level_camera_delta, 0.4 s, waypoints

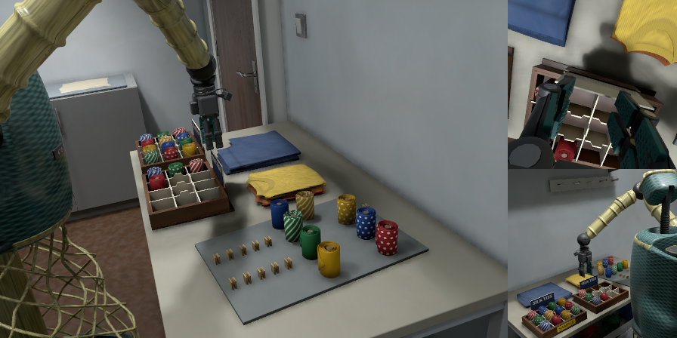R -173 461 1275, 0 100 0, 29 0 -96, 54. Base. Camera 630, -4 41 91, 100 9 0

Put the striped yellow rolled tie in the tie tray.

R613509399500500500508 B500500500
